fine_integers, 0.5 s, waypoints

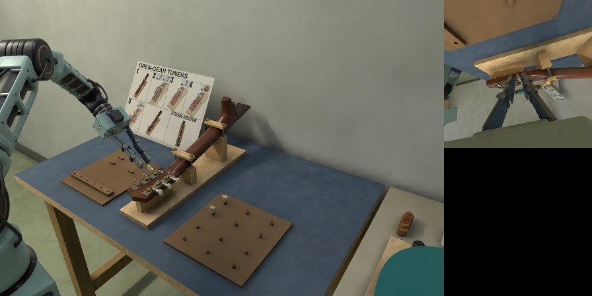R 509 219 105, 9 -78 -62, 99 10 1, 18. Base. Camera -5 -602 672, 64 59 -50, 67 -74 -2
50868,21863,10531,15847,17541,-7537,1848,0,0,0

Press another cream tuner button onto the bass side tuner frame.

53317,16863,14269,17839,19798,-5220,1847,-2,5,-1
